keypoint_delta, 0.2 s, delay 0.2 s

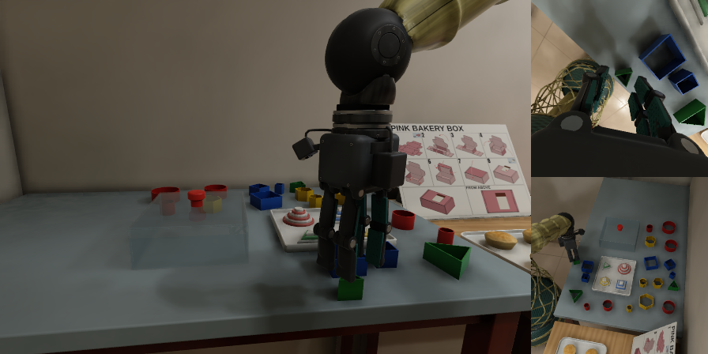R 109 165 320, 1 100 0, 81 -1 59, 45. Camera 233, 0 21 98, 100 -1 0

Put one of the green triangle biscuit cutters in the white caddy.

R502503510509499509491499492
